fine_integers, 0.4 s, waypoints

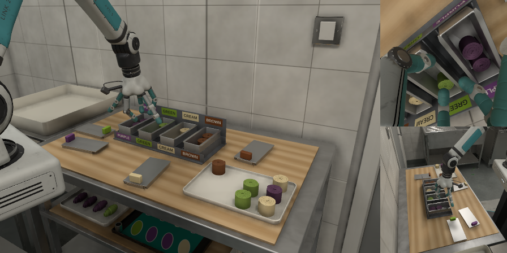R 577 212 112, 17 4 -98, 96 21 17, 46, tips 0 -31 146, 111 -36 131, 18 25 147, -18 25 146, -111 -36 131. Base. Camera -31 -641 492, 65 65 -39, 70 -71 -2
57737,21245,11211,18998,23550,2082,4607,0,-3099,14644,11142,-3610,13055,1812,2515,14683,-1808,2532,14630,-11076,-3596,13107,0,0,0

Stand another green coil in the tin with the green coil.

55627,6669,11214,19239,23871,1417,4641,0,-3109,14642,11383,-3691,12859,1790,2478,14679,-1793,2524,14627,-11306,-3673,12884,2,14,5
